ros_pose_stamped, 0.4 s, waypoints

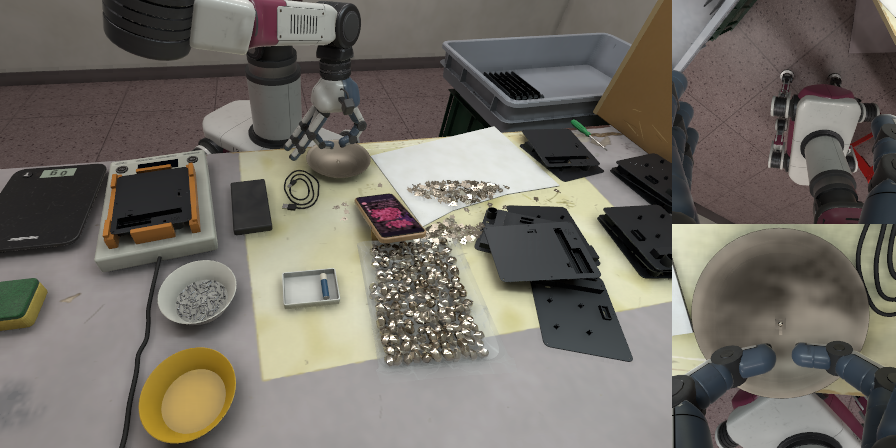R 420 -237 38, 13 -9 -99, -58 -81 0, 10, tips 0 -15 129, 23 99 132, 0 13 131, -23 101 131. L 500 209 323, 0 0 -100, 0 -100 0, 126, tips 0 76 145, 23 -74 147, 0 -74 147, -23 -74 147. Camera 787 -799 489, -38 59 -72, 82 57 4
right_pose: {position: {x: 0.4200, y: -0.2374, z: 0.0383}, orientation: {x: 0.949, y: -0.304, z: 0.075, w: 0.025}}
right_gripper: {position: 0.0099}
right_thumb: {thumb_x: 0.0000, thumb_y: -0.0146, thumb_z: 0.1291}
right_index: {index_x: 0.0230, index_y: 0.0994, index_z: 0.1320}
right_middle: {middle_x: 0.0000, middle_y: 0.0129, middle_z: 0.1306}
right_ring: {ring_x: -0.0230, ring_y: 0.1006, ring_z: 0.1310}
left_pose: {position: {x: 0.5000, y: 0.2094, z: 0.3233}, orientation: {x: 1.000, y: 0.000, z: 0.000, w: 0.000}}
left_gripper: {position: 0.1261}
left_thumb: {thumb_x: 0.0000, thumb_y: 0.0757, thumb_z: 0.1449}
left_index: {index_x: 0.0230, index_y: -0.0741, index_z: 0.1465}
left_middle: {middle_x: 0.0000, middle_y: -0.0741, middle_z: 0.1465}
left_ring: {ring_x: -0.0230, ring_y: -0.0741, ring_z: 0.1465}

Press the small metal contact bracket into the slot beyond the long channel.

right_pose: {position: {x: 0.4270, y: -0.2386, z: 0.0233}, orientation: {x: 0.949, y: -0.306, z: 0.075, w: 0.023}}
right_gripper: {position: 0.0098}
right_thumb: {thumb_x: 0.0000, thumb_y: -0.0145, thumb_z: 0.1291}
right_index: {index_x: 0.0230, index_y: 0.1025, index_z: 0.1283}
right_middle: {middle_x: 0.0000, middle_y: 0.0126, middle_z: 0.1306}
right_ring: {ring_x: -0.0230, ring_y: 0.1030, ring_z: 0.1294}
left_pose: {position: {x: 0.4993, y: 0.2099, z: 0.3232}, orientation: {x: 1.000, y: 0.000, z: 0.000, w: 0.000}}
